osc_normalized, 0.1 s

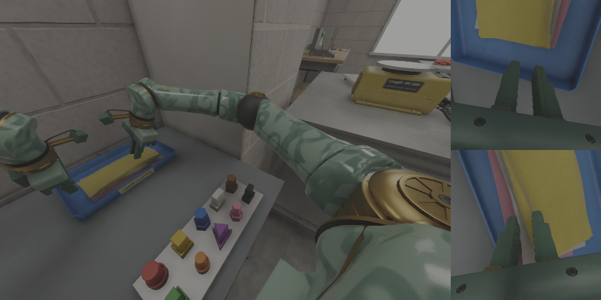R 694 -115 87, 26 38 -89, 95 7 30, 16. L 681 63 84, 30 2 -95, -95 -5 -31, 16. Base. Camera 205 -60 417, 55 -54 -63, -70 -71 0

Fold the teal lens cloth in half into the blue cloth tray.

[-0.011, 0.081, 0.008, 0.001, 0.046, -0.045, 0.71, 0.012, 0.079, 0.009, -0.001, 0.042, -0.043, 0.71, 0.000, 0.000, 0.000]
